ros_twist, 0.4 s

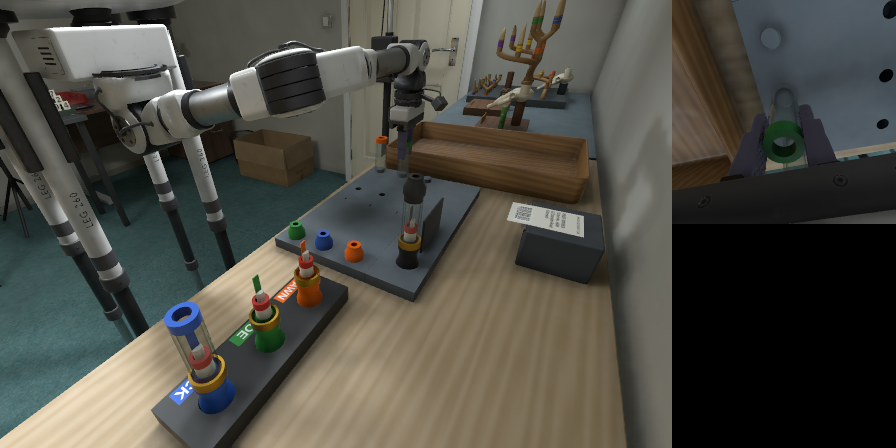R 626 434 91, 0 0 -100, 3 -100 0, 30. Camera 947 -325 387, -50 68 -54, 82 57 -4

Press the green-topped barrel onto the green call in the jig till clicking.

twist: {linear: {x: 0.014, y: -0.121, z: 0.099}, angular: {x: 0.00, y: 0.00, z: 0.00}}
gripper: {position: 0.017}
